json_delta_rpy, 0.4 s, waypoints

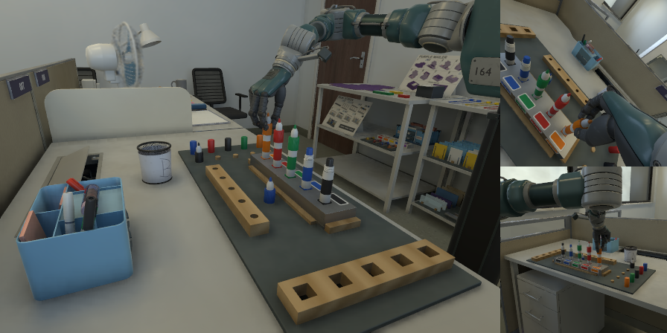R 500 -264 132, 0 0 -100, 96 29 0, 15, tips 16 33 126, 22 63 124, 3 63 124, -10 40 66, -21 39 59. Base. Camera 840 393 304, -38 -85 -36, -92 40 3

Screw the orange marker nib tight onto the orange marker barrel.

{"arm": {"position": {"x": 0.4, "y": -0.1, "z": 0.0}, "rotation": {"roll": 0.0, "pitch": 0.0, "yaw": -3.3}, "grip": 0.00, "thumb": {"thumb_x": -2.2, "thumb_y": 18.4, "thumb_z": -5.6}, "index": {"index_x": -0.8, "index_y": -8.7, "index_z": -2.7}, "middle": {"middle_x": 0.8, "middle_y": -7.7, "middle_z": -3.6}, "ring": {"ring_x": -0.1, "ring_y": 0.1, "ring_z": -0.6}, "little": {"little_x": 0.2, "little_y": 0.4, "little_z": -0.1}}, "base": {"forward": -0.1, "left": -0.2, "turn_left": 0.0}}
